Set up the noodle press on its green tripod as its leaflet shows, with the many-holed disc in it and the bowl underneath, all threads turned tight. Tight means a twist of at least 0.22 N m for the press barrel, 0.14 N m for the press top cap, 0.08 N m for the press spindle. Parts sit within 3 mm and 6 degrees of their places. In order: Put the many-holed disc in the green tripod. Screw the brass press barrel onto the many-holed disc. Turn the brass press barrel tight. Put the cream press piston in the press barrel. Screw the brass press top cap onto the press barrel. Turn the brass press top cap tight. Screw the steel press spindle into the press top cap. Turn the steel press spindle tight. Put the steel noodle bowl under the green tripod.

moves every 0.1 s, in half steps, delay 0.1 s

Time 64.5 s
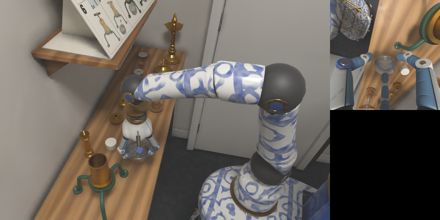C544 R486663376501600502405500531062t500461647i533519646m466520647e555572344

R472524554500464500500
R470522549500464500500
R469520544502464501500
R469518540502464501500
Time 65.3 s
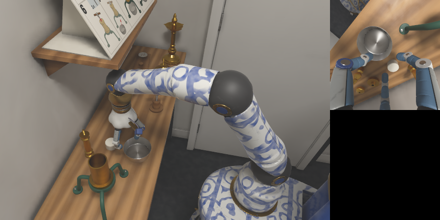C544 R473671393501600501402501481062t500461647i533519646m466520647e538581351

R463518521499464502500
R464518517500464500500
R465520515500466500500e467530516
R467520514499470502500e472528513
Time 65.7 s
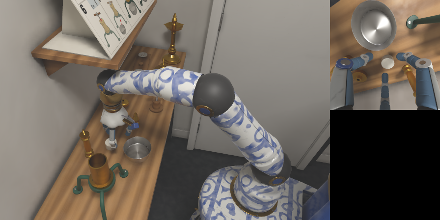C544 R464676398501600501411501454062t500461647i533519646m466520647e531587356

R475518510499474502500e478520513
R487510506500486500500
R496504501500496500500
R500500500
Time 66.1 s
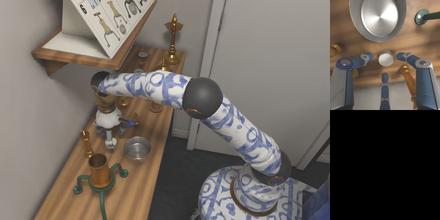C544 R460679399500600500419501442062t500461647i533519646m466520647e526591358

hold
hold
hold
R496508501500494500500
R489518500500488500500
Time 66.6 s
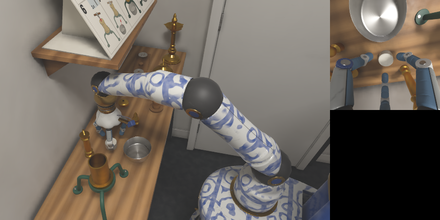C544 R460679399500600500419500441062t500461647i533519646m466520647e526591358

R489526500500488500500
R493530502
R497526501500498500500
R500520500
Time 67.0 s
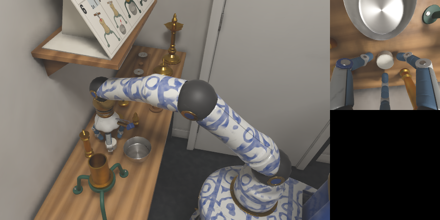C544 R458685400500600500423501436062t500461647i533519646m466520647e523594360

hold
R500502500
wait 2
Rt500506500i495498500m505497500
Rt500512500i491495500m510494500
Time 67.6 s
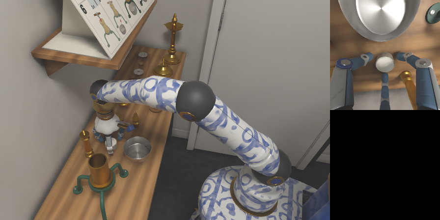C544 R458687400500600500423501436062t500461647i533519646m466520647e522595360

Rt500512500i490494500m510494500
Rt500502499i497498499m503498499
Rt500506498i492495498m508496498
Rt500510496i488493495m512493495
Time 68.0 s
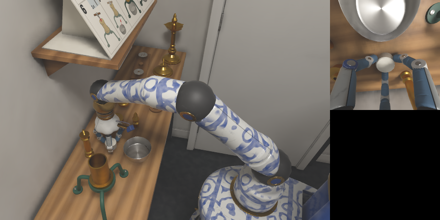C544 R458687400500600500423501436042t500471647i525515646m475515647e522595360

Rt500512497i486492495m514492495
hold
R500496500t500510497
R500490500
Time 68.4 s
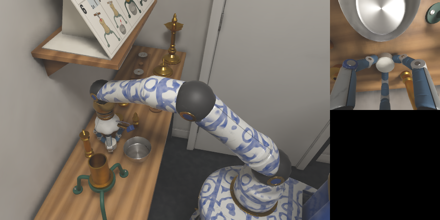C544 R458687400500600500423501436038t500473646i524514646m477514646e522595360

R500486500
R500484500
R500488500
hold
